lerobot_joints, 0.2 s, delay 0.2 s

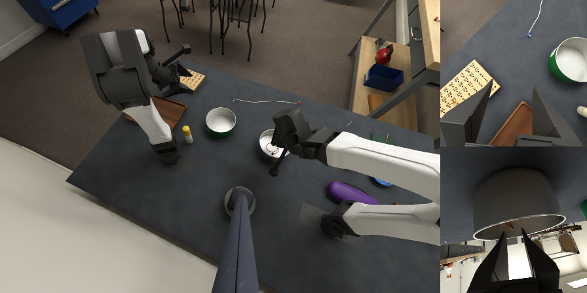R joints 62 -9 137 16 122 39, 270 -53 53, 70 19 -69, -22 97 3, 30. L joints -37 -4 123 57 56 83, 341 349 112, 38 -41 -83, -85 -52 -13, 75. Camera -103 25 624, 40 18 -90, 40 -92 0
{"right_j1.pos": 61.5, "right_j2.pos": -9.0, "right_j3.pos": 137.0, "right_j4.pos": 16.0, "right_j5.pos": 122.1, "right_j6.pos": 38.9, "right_grip.pos": 40, "left_j1.pos": -37.2, "left_j2.pos": -4.0, "left_j3.pos": 122.7, "left_j4.pos": 57.3, "left_j5.pos": 56.4, "left_j6.pos": 83.1, "left_grip.pos": 100}

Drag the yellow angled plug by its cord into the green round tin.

{"right_j1.pos": 61.4, "right_j2.pos": -8.0, "right_j3.pos": 138.2, "right_j4.pos": 13.7, "right_j5.pos": 122.0, "right_j6.pos": 38.8, "right_grip.pos": 40, "left_j1.pos": -37.2, "left_j2.pos": -4.0, "left_j3.pos": 122.7, "left_j4.pos": 57.3, "left_j5.pos": 56.4, "left_j6.pos": 83.1, "left_grip.pos": 100}
